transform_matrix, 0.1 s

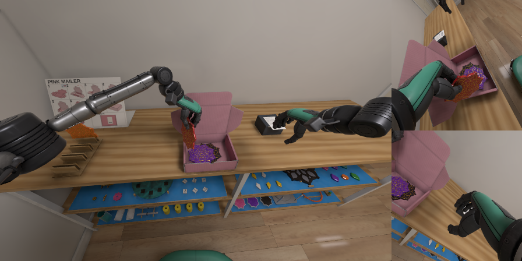R 468 -312 225, 20 4 -98, 96 18 20, 52, tips 15 13 124, 21 80 125, 4 81 125, -13 81 122, -27 83 109. L 530 24 202, -3 11 -99, -26 96 12, 0, tips 15 -38 123, 19 -55 126, 3 -52 125, -12 -51 121, -27 -50 109. Base. Head 0 37. Camera 123 0 547, 74 0 -67, 0 -100 0
right matrix: -0.182 0.963 0.200 0.468 0.983 0.178 0.036 -0.312 -0.001 0.203 -0.979 0.225; gripper: 0.052; thumb: 0.015 0.013 0.124; index: 0.021 0.080 0.125; middle: 0.004 0.081 0.125; ring: -0.013 0.081 0.122; little: -0.027 0.083 0.109
left matrix: -0.966 -0.258 -0.029 0.530 -0.260 0.959 0.114 0.024 -0.002 0.117 -0.993 0.202; gripper: 0.000; thumb: 0.015 -0.038 0.123; index: 0.019 -0.055 0.126; middle: 0.003 -0.052 0.125; ring: -0.012 -0.051 0.121; little: -0.027 -0.050 0.109
base: 0.000 0.000 0.000
head: 0.001 0.649

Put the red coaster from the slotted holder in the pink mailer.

right matrix: -0.182 0.963 0.200 0.468 0.983 0.178 0.038 -0.312 0.001 0.204 -0.979 0.225; middle: 0.003 0.080 0.126; little: -0.027 0.082 0.109
left matrix: -0.993 -0.117 -0.017 0.536 -0.118 0.981 0.156 -0.007 -0.002 0.157 -0.988 0.182; thumb: 0.016 -0.065 0.110; index: 0.019 -0.033 0.116; middle: 0.005 -0.045 0.122
head: 0.002 0.649
